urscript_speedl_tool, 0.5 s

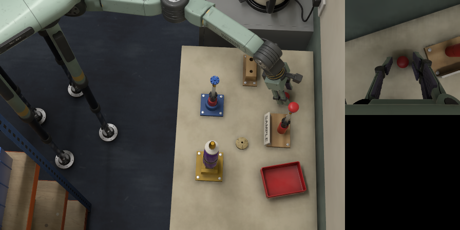R 338 1723 681, 37 92 -16, -38 0 -92, 50. Base. Camera 1753, -3 94 33, 100 3 0

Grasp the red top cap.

speedl(in_tool([-0.003, 0.001, 0.006, 0.00, 0.00, 0.00]), a=5)
rq_move(234)
set_base([0.000, 0.000, 0.000])
